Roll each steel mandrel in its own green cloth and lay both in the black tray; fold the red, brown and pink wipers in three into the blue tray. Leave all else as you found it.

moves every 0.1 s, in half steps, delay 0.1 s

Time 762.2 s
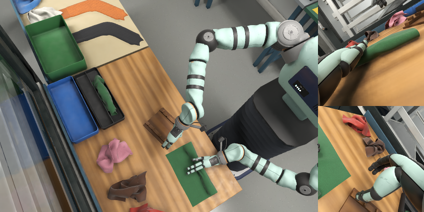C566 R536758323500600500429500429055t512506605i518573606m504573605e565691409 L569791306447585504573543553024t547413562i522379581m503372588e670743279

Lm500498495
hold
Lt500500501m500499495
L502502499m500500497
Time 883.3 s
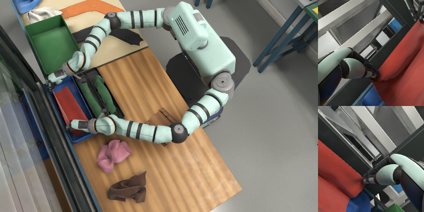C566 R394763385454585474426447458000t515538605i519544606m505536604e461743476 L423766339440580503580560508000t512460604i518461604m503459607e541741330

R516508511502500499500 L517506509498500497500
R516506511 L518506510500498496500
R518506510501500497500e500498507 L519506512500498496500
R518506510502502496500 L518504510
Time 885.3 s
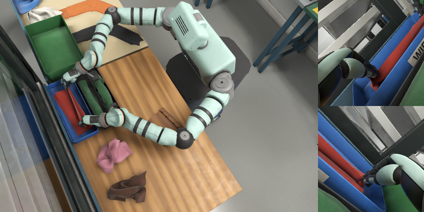C566 R408772393462590479422456456000t515538605i519544606m505536604e461745486 L435772346450586499586550510000t512460604i518461604m503459607e548744324

hold
hold
hold
L502496499
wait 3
R504498502 L504498502
R504500502 L507500503
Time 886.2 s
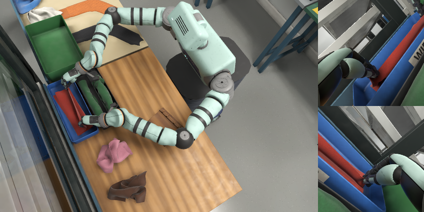C566 R408772393462590479422456456000t515538605i519544606m505536604e461744486 L435772345450586499586550510000t512460604i518461604m503459607e547744324

R504502502 L507502503
R504502502 L508502502
R505502504 L508500505
R505500504 L508500505
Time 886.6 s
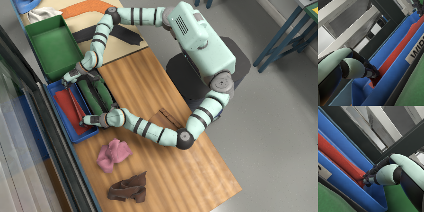C566 R409773393462590479422456456000t515538605i519544606m505536604e461745487 L435773346450586499586550510000t512460604i518461604m503459607e548744324

R504500502 L507502503
R505500501 L507502500
L505500501
hold
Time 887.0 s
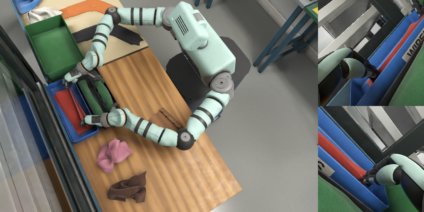C566 R409774394462590479422456456000t515538605i519544606m505536604e461746487 L436774346450586499586550510000t512460604i518461604m503459607e549745323

hold
Lt504478490
Rt500515493i497487494m498500498 Lt503486494i498508496m500506496
Rt499499498i498500498m498509500 Lt501504500i500496500m500496498
Rt499489499i499508499m499516501 Lt502513501i500489501m501488500
Rt499485500i500512500 Lt502516500i501486501m501487499
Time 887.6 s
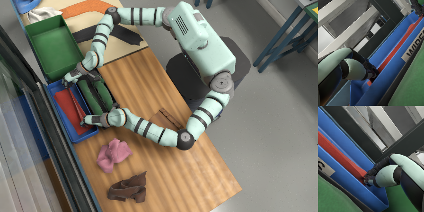C566 R409774394462590479422456456000t513538604i518546606m504540603e461746487 L436774347450586499586550510000t511459604i518458605m502456606e549745323

Rt499485500i500508499m500514501 Lt502519500i500490500m501490498
Rt500493500i500503499m500506500 Lt501509500i499495500m500497499
Rt500497500i500499500m500502500 Lt500503500
L503496501m500502500
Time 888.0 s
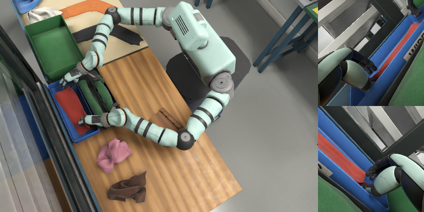C566 R409774394462590479422456456018t513524604i518554605m504555605e461745487 L436774346450586498586550510018t513476604i518447605m503445605e549745323

R504492502m500499500 L504492502
R504486502 L504484502m500501500
R507476503t500500501 L507476503t500499500
R508472505t500501500 L509474504
R507482503 L507480503
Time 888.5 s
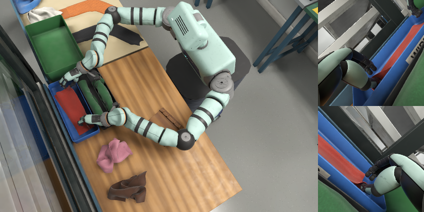C566 R410772394462590479422456456018t513524604i518554605m504554605e461744488 L437772347450586499586550510017t513476604i517447605m503446605e549744323

Rt500501500
hold
hold
hold
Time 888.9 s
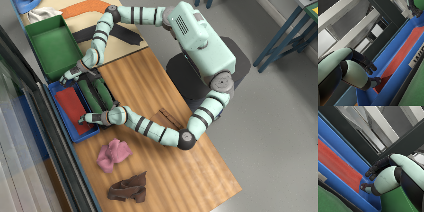C566 R410770394462590479422456456017t513525605i518554605m504554605e461744488 L437770347450586498586550510016t513475604i517447605m503446605e549743323

R504486502 L507488503500498500500t500501500i500499500m500499500
R507476503 L508478505501498497500e499482503
R510466506 L511468507501496497500e493474504
R513460506t500499500i500501500m500501501 L516460507502492496500
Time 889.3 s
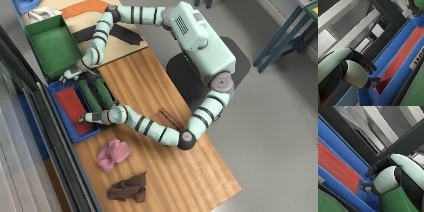C566 R410768395462590479422456456016t513525605i518554605m504554605e461743488 L438768347450587498586550511017t513476604i517446605m503446605e549741323

R515456510499498498500 L523454503501486495500
R519452512498498497500t500497500i500503500m500502500e502474511 L528448497503482493500t500501500i500499500m500499500
R524452513495496496500t500498500i500502500e502474515 L533448490506478494500
R525454515494496494500t500498500i500502500m500502500 L539452484506474494500t500502500i500498500m500498500
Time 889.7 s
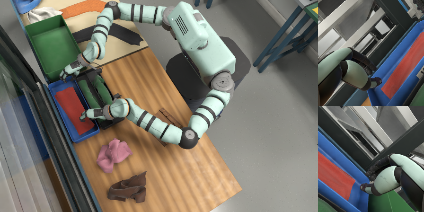C566 R413759396463590478422457455019t513524605i518555605m504555606e461738491 L442759348454589495586546520018t513476604i517445605m503445605e551734322

R523460515495496491500t500498500i500502500 L540462481506474494500
R522466513495496491500t500498500i500502500m500502500 L539470479509474495500i500498500
R522468513496496493500 L539480479509476495500m500499500
R522470513496496493500t500498500i500502500m500502500 L539484479507476496500t500501500m500499500
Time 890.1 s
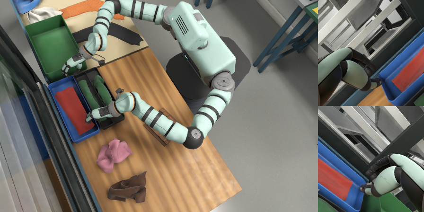C566 R418751399468591473421459455024t513521605i518558605m504557605e462733495 L450751343458591492582541539022t513478604i517443605m503443605e554729320

R522472513494496494500i500501500 L541488478507476496500
R523476512494496494500i500501500 L542490480507476496500i500499500m500499500
R521478511496496493500t500499500i500501500m500501500 L542490477507476496500t500501500
R521478511496496493500t500499500m500501500 L541490476508476498500t500501500m500499500
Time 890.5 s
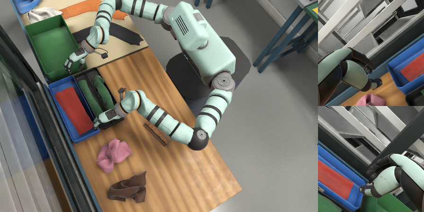C566 R423745402473591468420461454027t512520605i518559605m504559605e463731499 L459749338462592490575537556023t513478604i517442605m503442605e558726319

R521478511495496491500t500499500i500501500 L543490474508476498500e522482494
R521480511495496491500t500498500i500501500m500501500 L543492474508478498500t500501500
R521480511496496493500 L544492472508476498500
R520482509496494493500i500501500m500501500 L544494472509476499500t500501500i500499500m500499500
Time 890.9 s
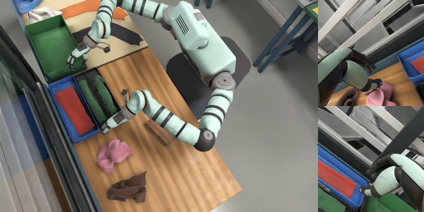C566 R427741404480591464420463453029t512519605i518560605m504560605e464728503 L468747332465593489564532570025t513479604i517442605m503442605e564722317

R520482509493494492500m500501500 L543494470509478499500
R521482511493496492500t500499500i500501500m500501500 L543494470509478499500
R521484511495496491500i500501500m500501500 L544494469509476499500
R520484509495496491500t500499500i500501500m500501500 L544494469509476499500t500501500
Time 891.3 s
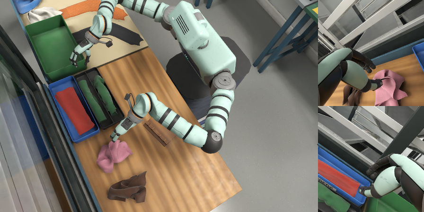C566 R431738406486590459419466452031t512517605i518561605m504561605e466727507 L477747326467594490551526582027t513480604i517441605m503441605e570720315

R520482509496496493500i500501500m500501500 L543496470507476500500
R520484509496496493500t501498500i500501500m500501500 L540498469507478500500i500499500
R520484509495496491500 L540500469508478502500
R518484508495496491500i500501500m500501500 L540502469508478502500m500499500
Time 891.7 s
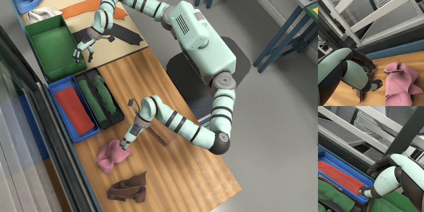C566 R436735407492589456419469450033t512516605i518562606m504562605e467726510 L486747319468594490535521591027t512481604i517441605m503441605e577718313

R518484508495496491500t500499500 L541506467508478502500
R518484508495496491500i500501500m500501500 L540512465507478503500
R518486508495496491500 L540518465507478503500
R518486508495494491500t500499500i500501500m500501500 L540520465507478503500t500501500
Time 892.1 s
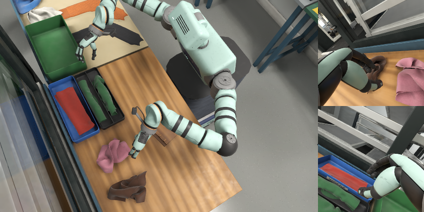C566 R440732409499588452418472449036t513515605i518563606m504563606e468725512 L495749311468594491519516597028t512481604i517440605m503440605e584718312

R518486508496496493500 L538524466507478503500
R518486508496496493500t500499500i500501500m500501500 L538526466507478503500
R518486508495496491500t500499500 L540528465508478505500
R518488508495496491500t500499500i500501500m500501500 L539530463506480506500
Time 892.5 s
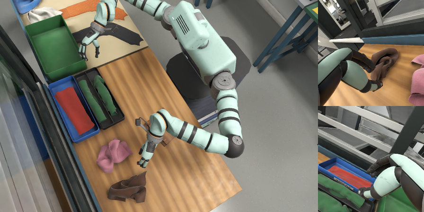C566 R444730410506586449419475448037t513514605i518564606m504564606e469724515 L503755303466594490502511599029t512481604i517440605m503440605e591720311

R516490507495496491500 L534528468505482504500
R513490506496498493500 L529526471505484504500
R509492504497498495500 L522518478502486503500
R508494502498498497500 L517512485501490502500
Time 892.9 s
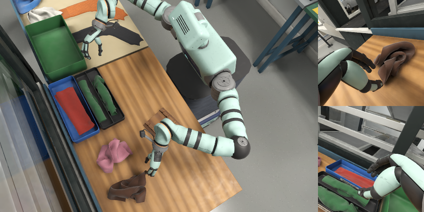C566 R447728411512583446418478447039t513514605i518565606m504565606e470724517 L510761295464593490488506599029t512481604i517440605m503440605e597722310

L510504494
R504496502
hold
hold
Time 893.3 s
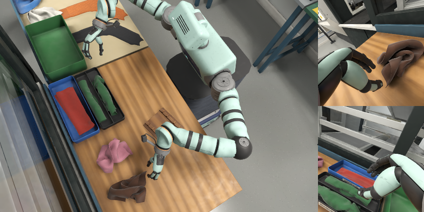C566 R448728411514583446419479446039t513514605i518565606m504565606e470724517 L512763293464593489483505598029t512481604i517440605m503440605e598722310

hold
hold
hold
L499496503
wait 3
L500500500
L498506501
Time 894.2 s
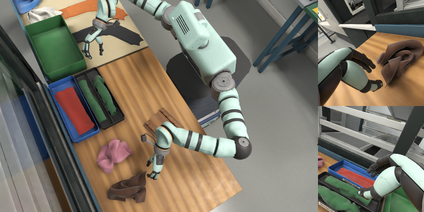C566 R448728411514583446419479446039t513514605i518565606m504565606e470724517 L512763293464593489483505598029t512481604i517440605m503440605e598722310

L497510499
L495514499
L493516500
L493520500
